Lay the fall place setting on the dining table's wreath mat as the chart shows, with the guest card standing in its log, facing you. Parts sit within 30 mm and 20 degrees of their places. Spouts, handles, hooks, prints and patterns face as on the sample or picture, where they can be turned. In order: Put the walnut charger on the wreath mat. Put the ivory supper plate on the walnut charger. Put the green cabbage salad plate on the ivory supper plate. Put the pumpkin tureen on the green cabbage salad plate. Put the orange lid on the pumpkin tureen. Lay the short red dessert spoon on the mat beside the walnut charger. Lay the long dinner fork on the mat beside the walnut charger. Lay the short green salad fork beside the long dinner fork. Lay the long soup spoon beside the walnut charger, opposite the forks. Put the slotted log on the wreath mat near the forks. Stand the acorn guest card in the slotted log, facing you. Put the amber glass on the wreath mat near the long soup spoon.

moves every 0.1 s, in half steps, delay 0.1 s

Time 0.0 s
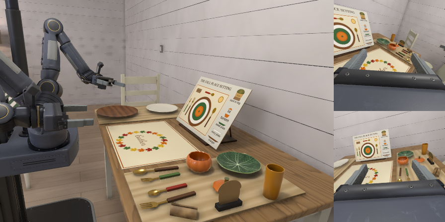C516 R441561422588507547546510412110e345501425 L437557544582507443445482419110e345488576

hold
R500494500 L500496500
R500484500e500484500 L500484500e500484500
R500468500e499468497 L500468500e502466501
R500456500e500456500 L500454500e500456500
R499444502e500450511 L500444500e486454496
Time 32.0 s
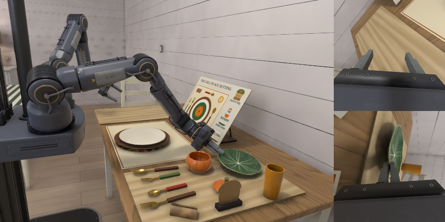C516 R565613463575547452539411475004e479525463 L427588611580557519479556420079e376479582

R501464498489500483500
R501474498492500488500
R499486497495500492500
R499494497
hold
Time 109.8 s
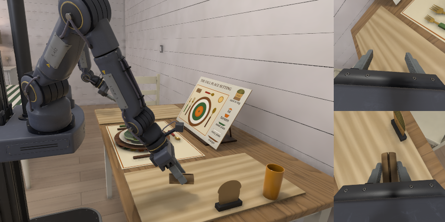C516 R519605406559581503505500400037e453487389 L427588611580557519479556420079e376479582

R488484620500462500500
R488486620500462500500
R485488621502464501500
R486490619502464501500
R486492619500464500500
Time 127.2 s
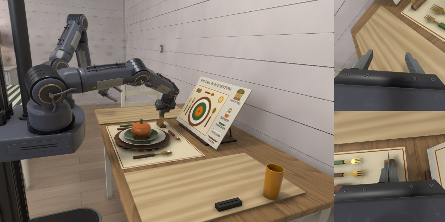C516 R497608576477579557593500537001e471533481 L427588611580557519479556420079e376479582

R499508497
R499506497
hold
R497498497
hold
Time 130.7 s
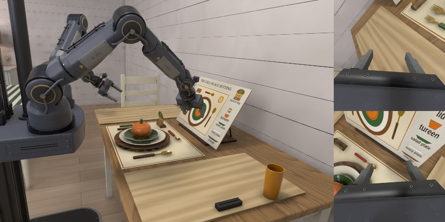C516 R539583502531578554586501449081e471490432 L427588611580557519479556420079e376479582

R557496391498538499500
R557498393498538499500e496498477
R558498390500538500500e500502478
R557500391500538500500e501504486
R559500392500538500500e505506493
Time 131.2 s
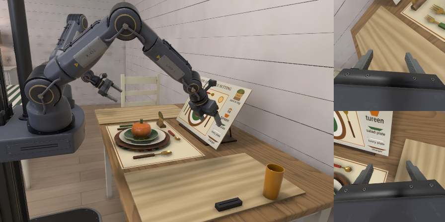C516 R554582474547579540564501423081e470488425 L427588611580557519479556420079e376479582

R558502390500538500500
R557502391501536498500
R558502390499538497500
R557504391498538499500
R557506391500538500500
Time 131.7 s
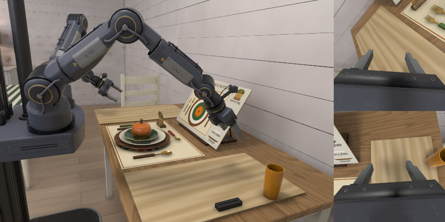C516 R570583446558578522535500406081e472491424 L427588611580557519479556420079e376479582

R555508393500538500500
R556510389498540499500
R555514397498536499500
R552520404500534500500
R545522419500530500500
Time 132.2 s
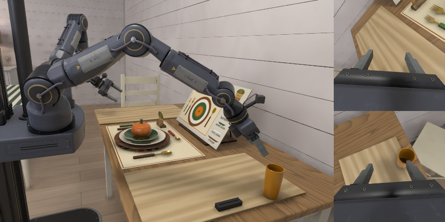C516 R585586418561579502503500400081e478502427 L427588611580557519479556420079e376479582

R533518444501522498500
R517510468499514497500
R505504487
hold
hold
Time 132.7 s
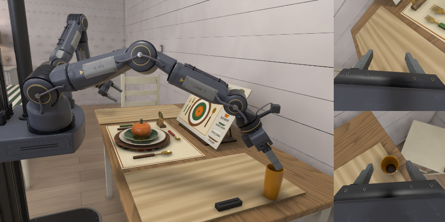C516 R591590408561579493488500401081e483515427 L427588611580557519479556420079e376479582

hold
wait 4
R501514498
R507530498
R512546496
R517552496
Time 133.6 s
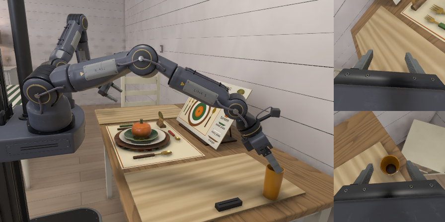C516 R592594408562578493488500401081e484518427 L427588611580557519479556420079e376479582

R515552495
R513548494
R510536495
R507526498
R504512501
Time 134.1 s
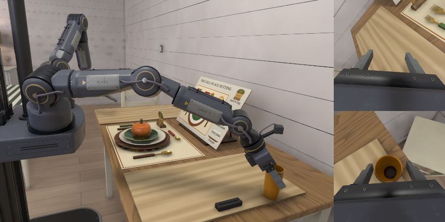C516 R596607407561579493488500401081e487533425 L427588611580557519479556420079e376479582

hold
hold
R498498499500500500460
R498498499500500500460
R496498499500500500460
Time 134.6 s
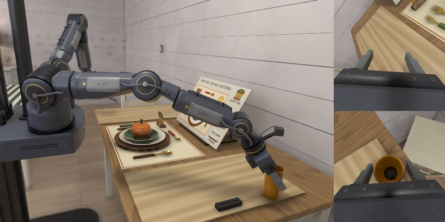C516 R597608407561579493488500401081e487537425 L427588611580557519479556420079e376479582

R496498500500500500460
R497498501500500500460
R498498499500500500490
R498496499500500500490
R496486499500500500490
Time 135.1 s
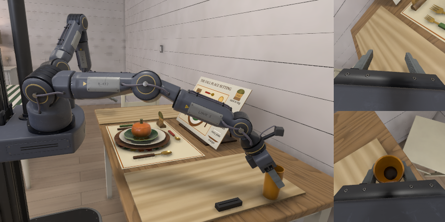C516 R597608407561579493488500401054e487537425 L427588611580557519479556420079e376479582

R496474499
R498464499
R498468499
R498478499
hold
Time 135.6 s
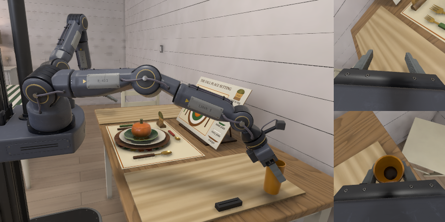C516 R597602407561579493488500401054e487533426 L427588611580557519479556420079e376479582

hold
hold
R490488509501498498500
R481476522501494498500e495450524
R462466548500490500500e486418535
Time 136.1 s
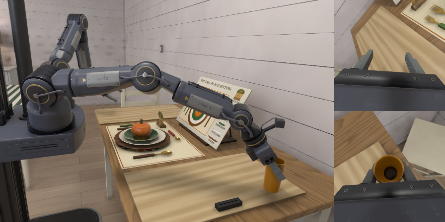C516 R596600408562578493489500401054e487530426 L427588611580557519479556420079e376479582

R447466565499488502500
R436470582500486500500
R431480589502484501500
R427488594501482503500
R427490594499482502500
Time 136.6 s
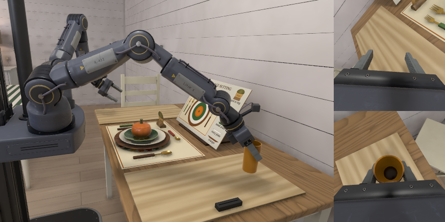C516 R581594427562578501501500400054e480507435 L427588611580557519479556420079e376479582

R428492592500482500500
R430494593502484501500
R428498592502484501500
R427500594500482500500
R427502594500482500500
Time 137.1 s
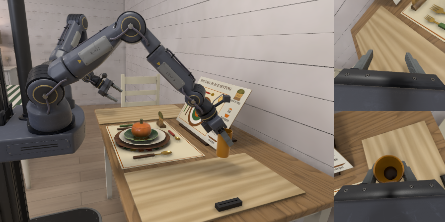C516 R563593452561578511517500401054e472492440 L427588611580557519479556420079e376479582

R430504593500484500500
R430508593500484500500
R428512592500482500500
R428518590502482501500
R432524585502484501500
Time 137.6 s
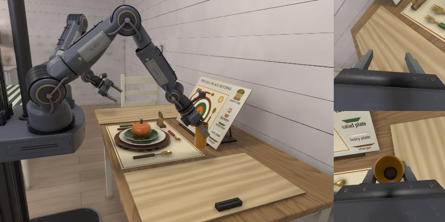C516 R544595476559578520532500405054e466486447 L427588611580557519479556420079e376479582

R441532574500484500500
R454538557500488500500
R474538535500492500500
R489534513
R496530500500498500500
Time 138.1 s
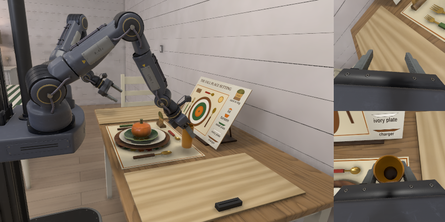C516 R533604492557578526542500409054e467490453 L427588611580557519479556420079e376479582

R498526499502498501522
R498514499
R499502497500500500500
hold
hold
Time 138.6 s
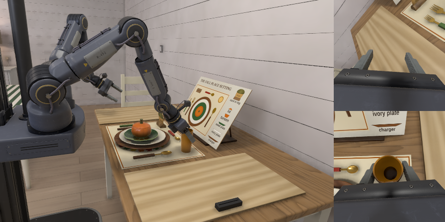C516 R533609492556578526542500409069e471494451 L427588611580557519479556420079e376479582

R499500497
hold
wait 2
R495484496
R490466494
R482444491
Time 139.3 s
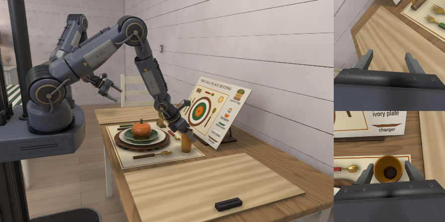C516 R532607492556579526542500409076e470493452 L427588611580557519479556420079e376479582

R477434487
R475426482500502500500
R472424474499504502500
R464428454499506502500
R457430428499510504504
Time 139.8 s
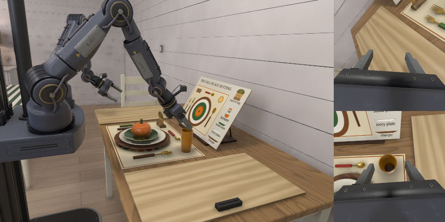C516 R526589487556579525541500409076e458479450 L427588611580557519479556420079e376479582

R455448405499510504500
R456468397500510504500
R456484386500510504500
R458492387499510504500
R461498390499510504500
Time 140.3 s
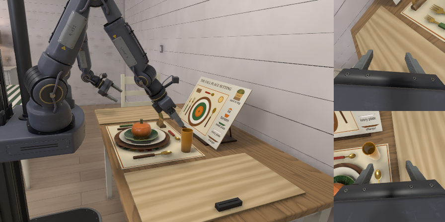C516 R515579462556581520533501405080e445467434 L427588611580557519479556420079e376479582

R464504400499510504500
R472506423499506504500
R481504450499504504500
R490502475
hold
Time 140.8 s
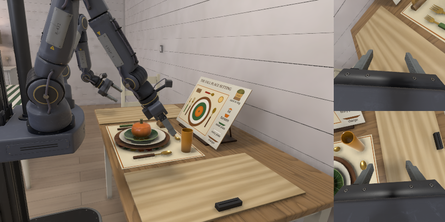C516 R508580442554582516527501404080e439465417 L427588611580557519479556420079e376479582

hold
hold
hold
hold
hold
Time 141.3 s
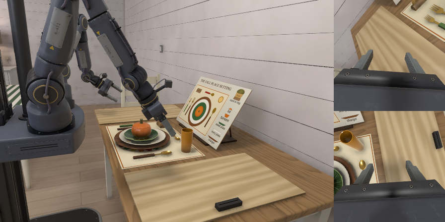C516 R508580442554583516527501404080e438465417 L427588611580557519479556420079e376479582

hold
hold
hold
hold
hold
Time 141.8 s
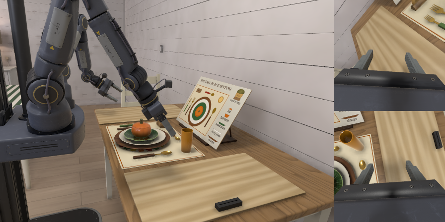C516 R508580442554583516527501404080e438465417 L427588611580557519479556420079e376479582

done
